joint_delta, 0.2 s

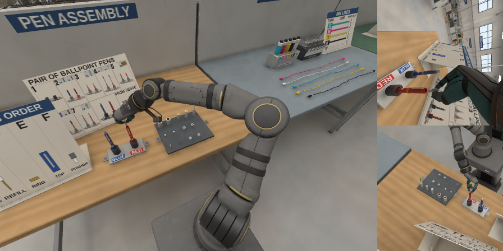R joints 65 47 96 107 -22 36 -70, 496 159 170, 47 9 -88, 0 99 11, 1, tips 12 30 104, 13 50 105, 5 37 59. Torso joints 493. Base. Camera 11 124 614, 60 -29 -74, -44 -90 0

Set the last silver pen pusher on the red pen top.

R504527497507505492492499t500502500i500499499m500500500 B500500500
